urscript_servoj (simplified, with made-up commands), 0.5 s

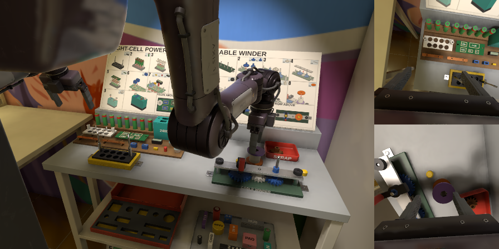R joints 4 3 20 89 20 -94 67, 439 -394 80, 0 0 -100, 96 -29 0, 70. L joints -20 1 -2 127 0 -87 1, 409 218 184, 34 0 -94, 0 -100 0, 110. Torso joints 881. Base. Camera -238 -291 457, 89 16 -43, 19 -98 1
right: servoj([0.0730, 0.0554, 0.3408, 1.5514, 0.3541, -1.6437, 1.1711])
right: rq_move(93)
left: servoj([-0.3533, 0.0183, -0.0264, 2.2248, 0.0066, -1.5193, 0.0261])
left: rq_move(0)
set_torso([0.881])
set_base([0.000, 0.000, 0.0000])

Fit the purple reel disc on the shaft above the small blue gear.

right: servoj([0.1243, 0.0639, 0.3773, 1.4951, 0.2359, -1.6333, 1.0039])
